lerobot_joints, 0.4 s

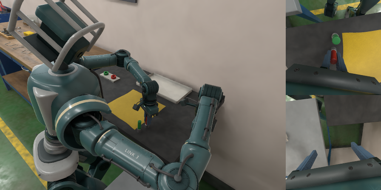R joints 92 68 -76 106 95 -106 99, 419 -346 179, 0 -1 -100, 86 50 -1, 110. L joints 88 6 -95 97 -92 85 -88, 373 -56 50, -1 1 -100, -1 100 1, 17. Torso joints 371. Base. Camera -10 -664 710, 41 72 -57, 88 -47 4
{"right_j1.pos": 92.4, "right_j2.pos": 68.3, "right_j3.pos": -76.0, "right_j4.pos": 106.4, "right_j5.pos": 95.2, "right_j6.pos": -105.8, "right_j7.pos": 98.7, "right_grip.pos": 100, "left_j1.pos": 88.3, "left_j2.pos": 6.0, "left_j3.pos": -95.0, "left_j4.pos": 97.0, "left_j5.pos": -91.9, "left_j6.pos": 85.5, "left_j7.pos": -88.5, "left_grip.pos": 16, "t1.pos": 370.9, "forward.pos": 0.0, "left.pos": 0.0, "turn_left.pos": 0.0}

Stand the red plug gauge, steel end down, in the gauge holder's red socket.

{"right_j1.pos": 92.4, "right_j2.pos": 68.2, "right_j3.pos": -76.0, "right_j4.pos": 106.4, "right_j5.pos": 95.2, "right_j6.pos": -105.8, "right_j7.pos": 98.8, "right_grip.pos": 100, "left_j1.pos": 94.9, "left_j2.pos": 11.1, "left_j3.pos": -88.5, "left_j4.pos": 101.2, "left_j5.pos": -84.6, "left_j6.pos": 91.7, "left_j7.pos": -88.8, "left_grip.pos": 0, "t1.pos": 371.0, "forward.pos": -0.2, "left.pos": 0.1, "turn_left.pos": 0.0}
